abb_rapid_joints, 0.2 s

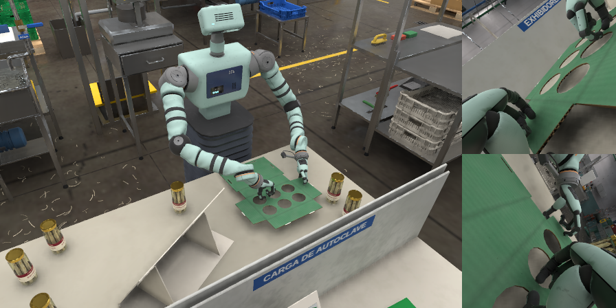R joints 56 29 -57 67 103 -56 -49, 543 -41 29, 21 5 -98, 0 100 5, 6, tips 14 25 90, 15 51 92, 5 37 56. L joints 19 32 -32 92 20 -26 30, 538 153 18, 45 -21 -87, -79 37 -50, 31, tips 13 -9 91, 13 -70 92, 5 -36 62. Torso joints 291. Base. Camera 1389 -705 1088, -69 39 -61, 50 87 0
T_ROB_R: MoveAbsJ [55.8,29.3,-57.3,67.1,102.8,-55.9,-48.9], vmax, fine, tool0;
T_ROB_R: g_MoveTo 5.8;
T_ROB_R: Set_thumb [14.4,25.2,90.5];
T_ROB_R: Set_index [15.0,50.5,91.9];
T_ROB_R: Set_middle [5.1,36.8,55.7];
T_ROB_L: MoveAbsJ [18.9,32.0,-31.9,92.5,19.8,-26.0,29.8], vmax, fine, tool0;
T_ROB_L: g_MoveTo 31.5;
T_ROB_L: Set_thumb [12.8,-9.0,91.2];
T_ROB_L: Set_index [12.7,-69.7,91.7];
T_ROB_L: Set_middle [5.4,-36.5,62.1];
Set_torso [291.1];
Set_base [0.0,0.0,0.0];

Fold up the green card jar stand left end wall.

T_ROB_R: MoveAbsJ [55.7,29.0,-57.5,66.7,102.6,-55.8,-49.0], vmax, fine, tool0;
T_ROB_R: g_MoveTo 0.0;
T_ROB_R: Set_thumb [15.4,36.7,85.4];
T_ROB_R: Set_index [17.0,40.2,86.2];
T_ROB_R: Set_middle [5.1,37.0,54.1];
T_ROB_L: MoveAbsJ [20.2,31.4,-32.2,90.9,20.0,-25.9,29.7], vmax, fine, tool0;
T_ROB_L: g_MoveTo 31.7;
T_ROB_L: Set_thumb [12.7,-8.8,91.1];
T_ROB_L: Set_index [12.7,-69.9,91.8];
T_ROB_L: Set_middle [4.7,-36.4,62.2];
